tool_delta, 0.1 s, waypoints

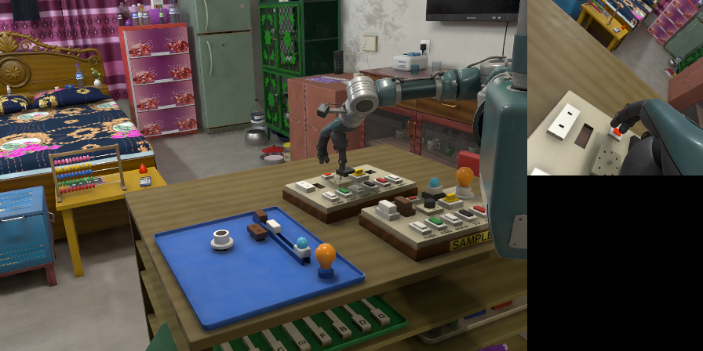R 164 415 1261, -1 100 0, -45 0 89, 67, tips 15 6 124, 24 88 125, 6 88 125, -10 40 66, -21 39 60. Base. Camera 528, -2 33 94, 100 6 0

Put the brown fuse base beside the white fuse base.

R556482502500499499501t500499500i500500500m500500500r500500499l500500499 B500500500
